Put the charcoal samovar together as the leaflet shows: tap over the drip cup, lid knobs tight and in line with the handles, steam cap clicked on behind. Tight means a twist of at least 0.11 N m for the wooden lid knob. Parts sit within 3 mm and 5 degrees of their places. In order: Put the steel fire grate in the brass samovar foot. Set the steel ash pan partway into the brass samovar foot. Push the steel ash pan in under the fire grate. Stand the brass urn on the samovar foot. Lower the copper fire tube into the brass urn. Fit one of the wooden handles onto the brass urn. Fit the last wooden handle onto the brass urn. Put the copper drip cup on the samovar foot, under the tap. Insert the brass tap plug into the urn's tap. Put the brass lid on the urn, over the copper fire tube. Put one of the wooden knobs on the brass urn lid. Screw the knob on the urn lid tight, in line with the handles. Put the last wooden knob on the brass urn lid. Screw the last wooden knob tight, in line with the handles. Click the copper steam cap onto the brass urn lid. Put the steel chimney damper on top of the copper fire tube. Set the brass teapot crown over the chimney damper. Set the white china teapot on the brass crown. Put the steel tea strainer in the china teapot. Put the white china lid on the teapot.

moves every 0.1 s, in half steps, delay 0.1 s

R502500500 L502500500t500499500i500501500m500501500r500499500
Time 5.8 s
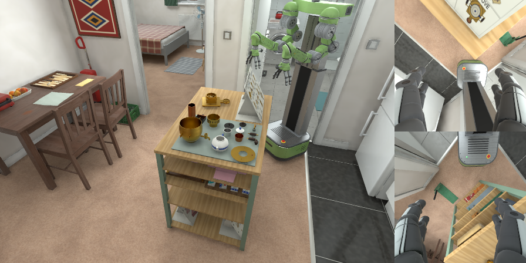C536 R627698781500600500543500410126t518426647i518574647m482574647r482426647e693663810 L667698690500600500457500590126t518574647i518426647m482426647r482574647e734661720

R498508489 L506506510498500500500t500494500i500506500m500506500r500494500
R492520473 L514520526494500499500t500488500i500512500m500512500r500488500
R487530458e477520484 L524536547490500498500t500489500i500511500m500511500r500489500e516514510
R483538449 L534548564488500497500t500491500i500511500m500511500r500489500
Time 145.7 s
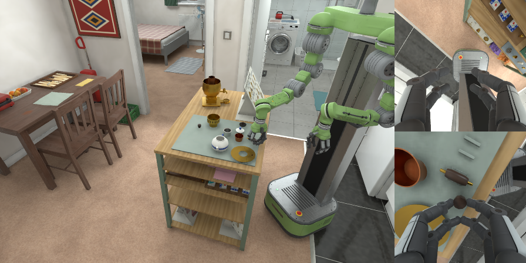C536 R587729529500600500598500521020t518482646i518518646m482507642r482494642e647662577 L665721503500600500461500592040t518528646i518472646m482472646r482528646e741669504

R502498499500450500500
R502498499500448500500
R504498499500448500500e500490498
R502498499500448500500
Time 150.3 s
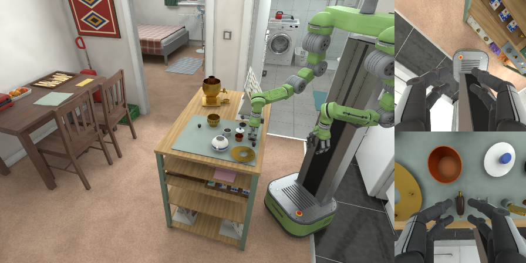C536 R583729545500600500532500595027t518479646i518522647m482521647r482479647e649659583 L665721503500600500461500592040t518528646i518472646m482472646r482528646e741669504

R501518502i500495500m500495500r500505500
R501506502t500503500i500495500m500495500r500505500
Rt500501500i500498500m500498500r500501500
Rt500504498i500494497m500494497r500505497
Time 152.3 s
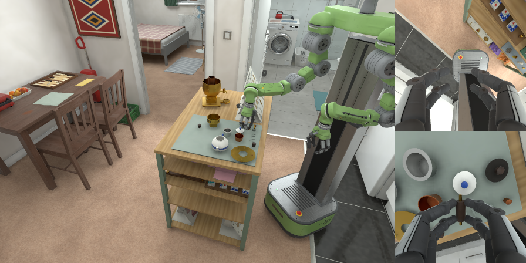C536 R574721562497600496571505571013t519487646i518515646m482515646r482486646e649657588 L665721503500600500461500592040t518528646i518472646m482472646r482528646e741669504

R472480549499540504500
R474480549499540504500
R474482547499538506500
R474482547498538508500
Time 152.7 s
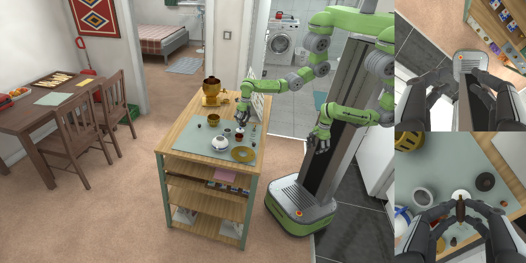C536 R568717572493600495587508548013t519487646i518515646m482515646r482486646e648657590 L665721503500600500461500592040t518528646i518472646m482472646r482528646e741669504

R474480547498538508500
R476480548499538506500
R476480548499538506500
R477480546501538506500
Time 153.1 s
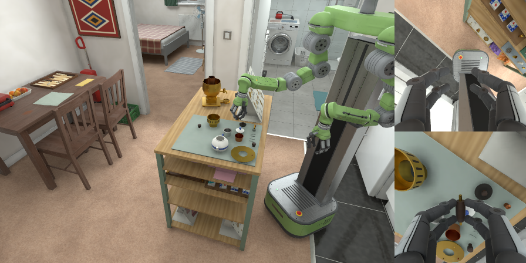C536 R561713583487599496597514519013t519487646i518515646m482515646r482486646e646657593 L665721503500600500461500592040t518528646i518472646m482472646r482528646e741669504

R475480545501538506500
R474480547501538506500
R474480547501538506500
R474480547502538507500
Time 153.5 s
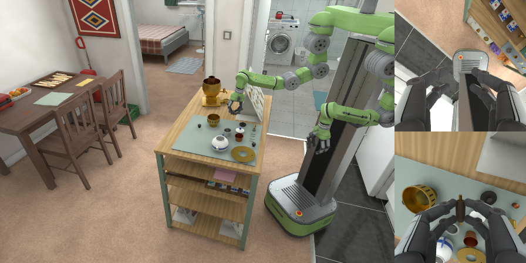C536 R556710591483598500598517496013t519487646i518515646m482515646r482486646e644657594 L665721503500600500461500592040t518528646i518472646m482472646r482528646e741669504

R475480545502538507500
R474480547502538507500
R474480547502538507500
R475480545503538505500
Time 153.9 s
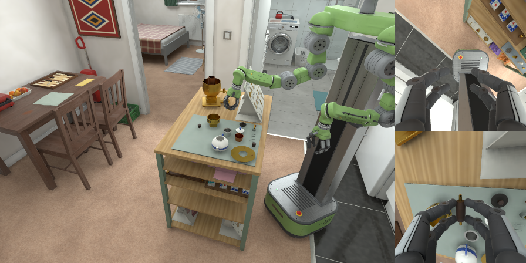C536 R550706601479598506593522469013t519487646i518515646m482515646r482486646e640657595 L665721503500600500461500592040t518528646i518472646m482472646r482528646e741669504

R475478545503538505500
R475478545505538505500e471486508
R474480547505538505500e471484508
R472480547505538505500e467484509
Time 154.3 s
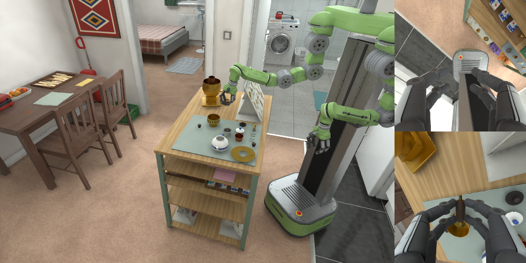C536 R544702612479597515578526443013t519487646i518515646m482515646r482486646e633654597 L665721503500600500462500592040t518528646i518472646m482472646r482528646e741668504

R473480545505538505500e465486508
R475480545505538505500e463484510
R474478547505538503500
R474478547505538503500
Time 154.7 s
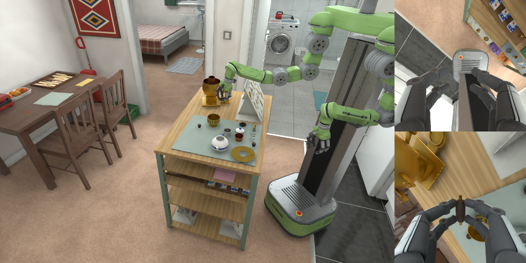C536 R539698621480595522562530427013t519487646i518515646m482515646r482486646e627651599 L665721503500600500461500592040t518528646i518472646m482472646r482528646e741669504

R473478545505538503500
R473480545507538504500
R474480547507538504500
R474482547505538503500
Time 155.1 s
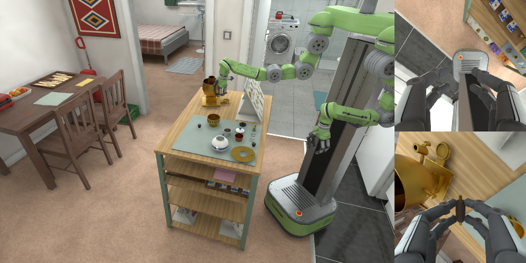C536 R532694632487594532536534413013t519487646i518515646m482515646r482486646e615645602 L665721503500600500461500592040t518528646i518472646m482472646r482528646e741669504

R474482547506538501500
R474484547506536501500
R477488546506534501500
R482492541506530501500
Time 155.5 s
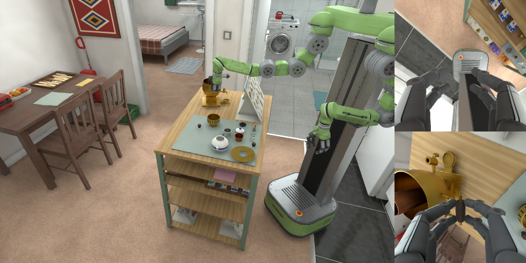C536 R527692641495593537515537408013t519487646i518515646m482515646r482486646e607639605 L665721503500600500461500592040t518528646i518472646m482472646r482528646e741669504

R486496534506524501500
R492506523503516503500
R499512512501508502500
R503510503
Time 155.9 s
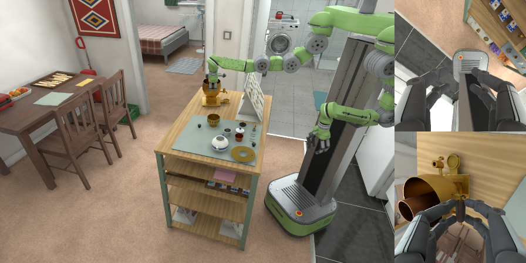C536 R524692649501591540497540409013t519487646i518515646m482515646r482486646e599633608 L664721503500600500462500592040t518528646i518472646m482472646r482528646e741669504

R502502499
Rm500489496
hold
hold
hold
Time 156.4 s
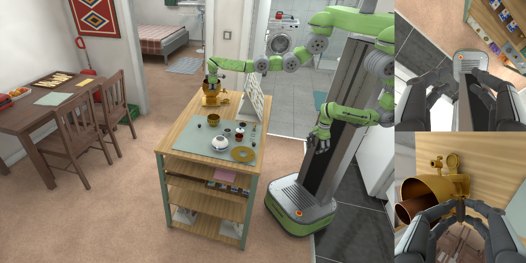C536 R524693649501591541497541409013t519487646i518515646m482515646r482486646e599634608 L664721503500600500461500592040t518528646i518472646m482472646r482528646e741669504

hold
hold
R505496497
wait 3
R500498500
R498498500
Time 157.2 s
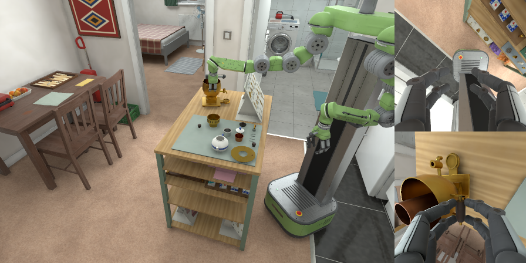C536 R524693649501591541497541409013t519487646i518515646m482515646r482486646e599634608 L665721503500600500461500592040t518528646i518472646m482472646r482528646e741669504

R499500498500498500500
R500504498
R502502499
hold
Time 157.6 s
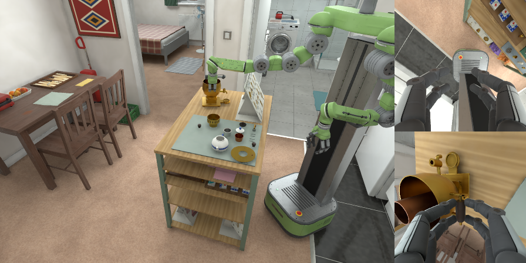C536 R523694649501591541498541409013t519487646i518515646m482515646r482486646e598633608 L664721503500600500461500592040t518528646i518472646m482472646r482528646e741669504

hold
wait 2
R504498499500500498500
hold
R502504499
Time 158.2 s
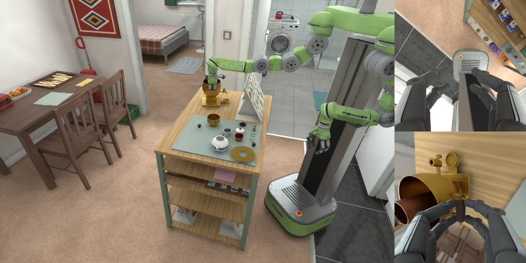C536 R523694649501591541498541409013t519487646i518515646m482515646r482486646e598633608 L665721503500600500461500592040t518528646i518472646m482472646r482528646e741669504

R502512499
R504514499
R504512499
hold
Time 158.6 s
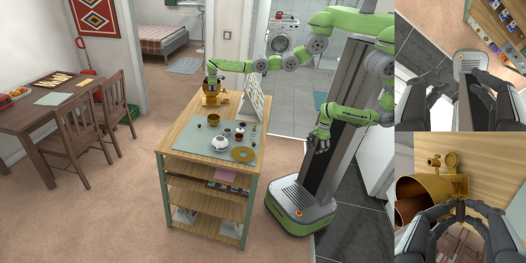C536 R523696649502591541499541409013t519487646i518515646m482515646r482486646e598634608 L665721503500600500461500592040t518528646i518472646m482472646r482528646e741669504

R502502499
hold
Rt500507497i500489495m500492497r500509496
Ri500488495m500491497
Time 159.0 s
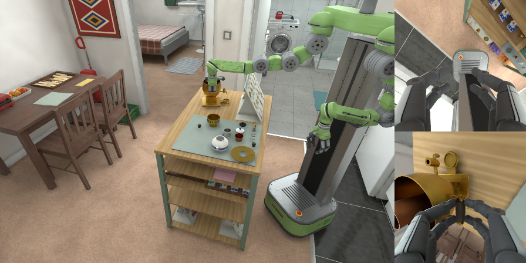C536 R523697649502591541498541409013t519486646i518515646m482515646r482486646e598634608 L665721503500600500461500592040t518528646i518472646m482472646r482528646e741669504

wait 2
Rt500504499i500494498m500496499r500505499
Rt500501500i500499500m500500501r500501500
Rt500499500i500501500m500501500r500499500
Rt500498500i500502500m500502500r500499500
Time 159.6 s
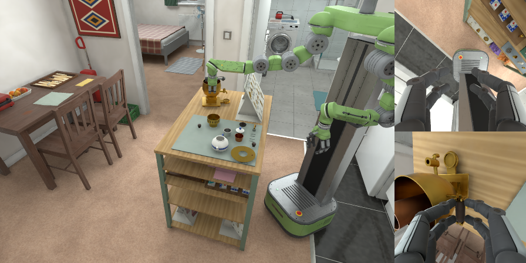C536 R523697649502591541498541409014t519486646i518515646m482516646r482485646e598634608 L665721503500600500461500592040t518528646i518472646m482472646r482528646e741669504

Rt500498500i500502500r500498500
Rt500498500i500502500m500502500r500498500
hold
Rt500498500i500501500m500502500r500498500
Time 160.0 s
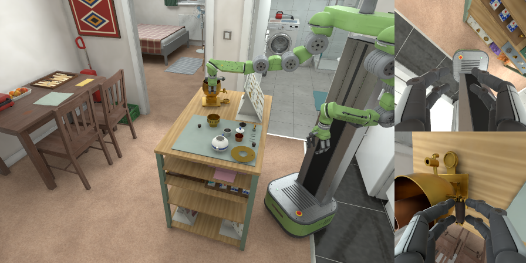C536 R523698649502591541499541409019t519483646i518518646m482518646r482482646e598634608 L664721503500600500461500592040t518528646i518472646m482472646r482528646e741669504

Ri500502500
Rt500498500
R503488495m500501500r500499500
R503470488
R506466475t500494500i500506500m500506500r500494500
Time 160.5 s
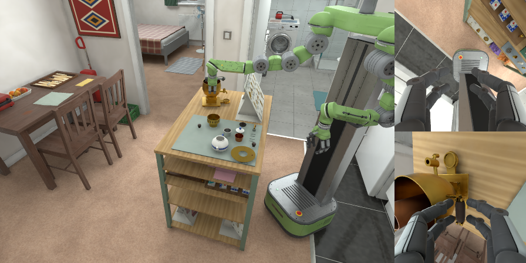C536 R523697649502591541498541409024t519480646i518520646m482519647r482481646e598634608 L665721503500600500461500592040t518528646i518472646m482472646r482528646e741669504

R513478462498502500500t500489500i500511500m500511500r500489500
R522496442494502501500t500485500i500516500m500516500r500484500
R532508419490502500500t500489500
R542520403488500499500
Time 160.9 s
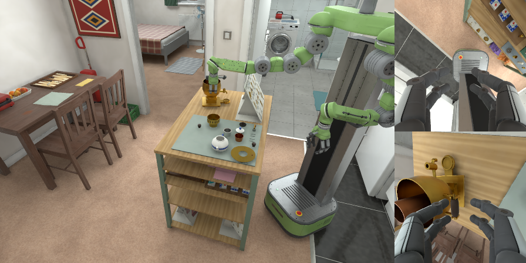C536 R526693639501592538498538408050t519467646i518532646m482532647r482468647e603637603 L665721503500600500461500592040t518528646i518472646m482472646r482528646e741669504

R543524397488500499500e540530462 Le498502500
R544528395488502499500e540530462
R544530395488502499500e537530464
R544534395488502499500e539532466
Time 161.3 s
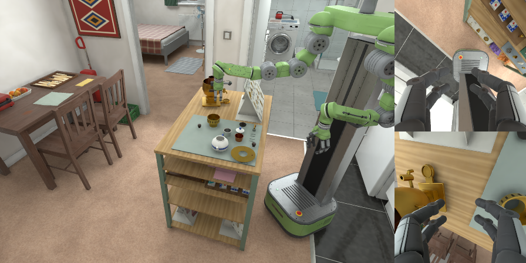C536 R533698621501595531497531405057t519464646i518537646m482536647r482464646e609643597 L665721503500600500461500592040t518528646i518472646m482472646r482528646e741669504

R543532397485502501500e538530470
R543532397485502501500e536530472
R543532397485502501500e536528472
R543534397486502499500e533526473
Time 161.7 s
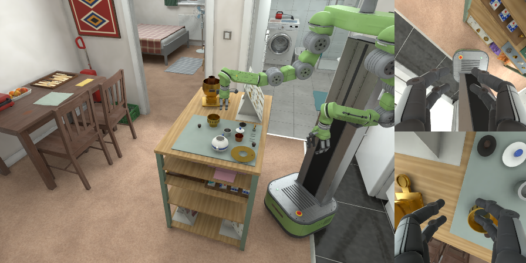C536 R542705596501598522496522403057t519464646i518537646m482537647r482463646e619651589 L665721503500600500461500592040t518528646i518472646m482472646r482528646e741669504

R543532397486502499500e531524474
R543532397487502501500e531524474
R543532399487502501500
R543532399485502501500
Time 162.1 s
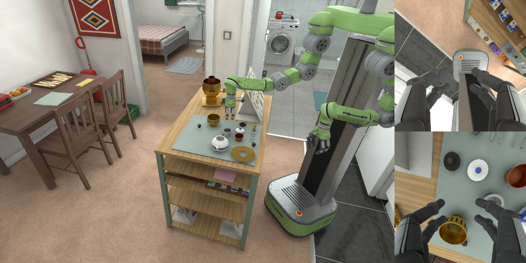C536 R550711578501599514495514401057t519464646i518537646m482537647r482463646e624655585 L665721503500600500461500592040t518528646i518472646m482472646r482528646e741669504

R543532399485500501500
R541530407487500501500
R536526418487500501500
R528520435489502502500
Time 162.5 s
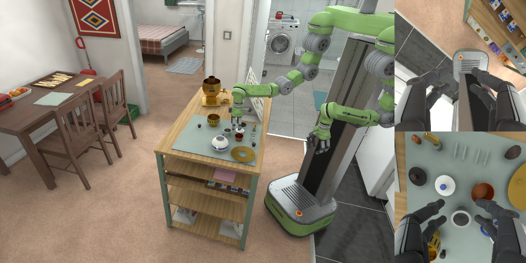C536 R558718557500600506494506400057t519464646i518537646m482537647r482463646e630660580 L665721503500600500461500592040t518528646i518472646m482472646r482528646e741669504

R521514454492502500500
R513508472
hold
hold
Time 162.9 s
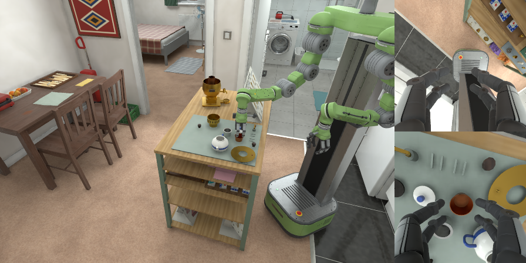C536 R562722546500600501493501400057t519464646i518537646m482537647r482463646e632662578 L665721503500600500461500592040t518528646i518472646m482472646r482528646e741669504

R500498500
hold
R502498500
hold
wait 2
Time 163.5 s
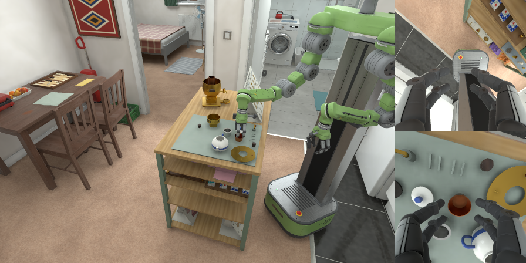C536 R562722545500600500493500400057t519464646i518537646m482537647r482463646e632662578 L665721503500600500461500592040t518528646i518472646m482472646r482528646e741669504

hold
R500500502
hold
R501500502
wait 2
R500516502
R499534504t500503500i500497500m500497500r500503500
